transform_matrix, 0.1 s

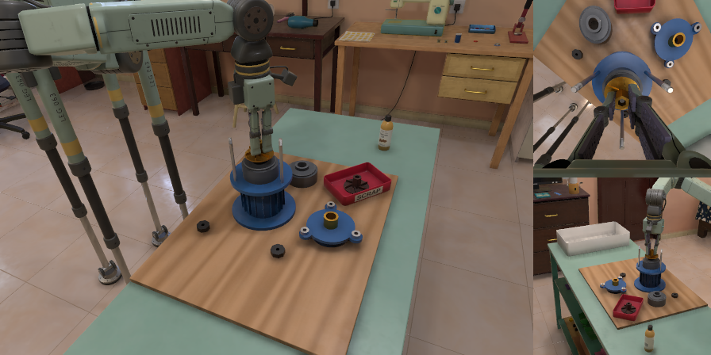R 639 50 195, 0 0 -100, 88 -47 0, 19. Base. Camera 1096 -421 572, -56 59 -58, 76 65 -6
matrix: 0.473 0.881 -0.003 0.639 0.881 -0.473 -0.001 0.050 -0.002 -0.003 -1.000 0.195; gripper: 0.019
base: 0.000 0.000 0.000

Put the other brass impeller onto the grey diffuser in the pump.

matrix: 0.473 0.881 -0.003 0.639 0.881 -0.473 0.000 0.050 -0.002 -0.003 -1.000 0.183; gripper: 0.000
